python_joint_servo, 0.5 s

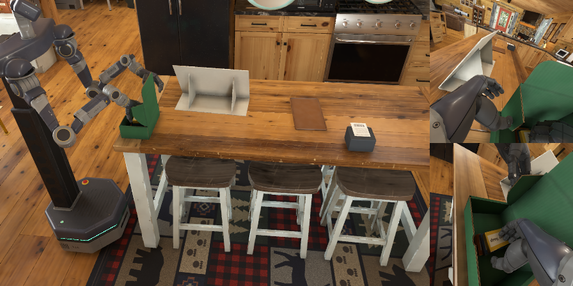R joints 28 51 -70 94 50 -73 2, 473 -12 70, -1 -1 -100, 64 77 -2, 49, tips 15 16 124, 21 81 126, 4 78 126, -13 78 121, -28 81 109. L joints 20 20 -11 105 36 -71 39, 539 141 159, 29 -77 -57, -94 -35 0, 55, tips 15 -10 124, 21 -80 125, 4 -81 125, -12 -81 122, -28 -83 109. Torso joints 657. Base. Camera 1121 -1545 1170, -11 77 -62, 99 13 -2
right.servo_j([0.496, 0.894, -1.219, 1.638, 0.873, -1.268, 0.030])
right.gripper.move(0.049)
right.move_thumb(0.015, 0.016, 0.124)
right.move_index(0.021, 0.081, 0.126)
right.move_middle(0.004, 0.078, 0.126)
right.move_ring(-0.013, 0.078, 0.121)
right.move_little(-0.028, 0.081, 0.109)
left.servo_j([0.347, 0.347, -0.197, 1.840, 0.627, -1.231, 0.674])
left.gripper.move(0.055)
left.move_thumb(0.015, -0.010, 0.124)
left.move_index(0.021, -0.080, 0.125)
left.move_middle(0.004, -0.081, 0.125)
left.move_ring(-0.012, -0.081, 0.122)
left.move_little(-0.028, -0.083, 0.109)
torso.move(0.657)
base.move(0.000, 0.000, 0.000)

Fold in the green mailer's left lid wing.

right.servo_j([0.484, 0.895, -1.229, 1.614, 0.873, -1.279, 0.029])
right.move_index(0.021, 0.080, 0.126)
left.servo_j([0.352, 0.422, -0.204, 1.737, 0.782, -1.288, 0.538])
left.gripper.move(0.043)
left.move_thumb(0.015, -0.017, 0.124)
left.move_index(0.021, -0.073, 0.125)
left.move_middle(0.004, -0.074, 0.125)
left.move_ring(-0.012, -0.074, 0.122)
left.move_little(-0.028, -0.076, 0.109)
